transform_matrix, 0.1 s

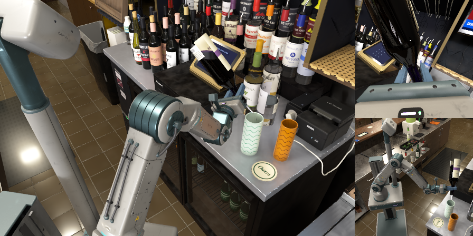R 324 650 265, 28 94 17, 81 -33 49, 33. Camera 294 -211 839, -18 75 -64, 98 19 -5
matrix: -0.518 0.809 0.278 0.324 -0.005 -0.328 0.945 0.650 0.855 0.488 0.174 0.265; gripper: 0.033

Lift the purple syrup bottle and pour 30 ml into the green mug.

matrix: -0.492 0.823 0.283 0.324 -0.015 -0.334 0.943 0.650 0.870 0.459 0.177 0.269; gripper: 0.027
